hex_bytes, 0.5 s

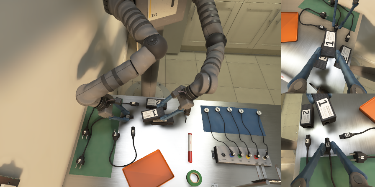R -77 788 372, 58 82 1, 1 0 -100, 19. L 102 744 374, -62 77 -12, -20 -1 98, 49. Camera 814, 0 84 54, 100 0 0

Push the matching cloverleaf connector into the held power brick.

9528907B095E90C69AFD580D8158087F07F5817AF8
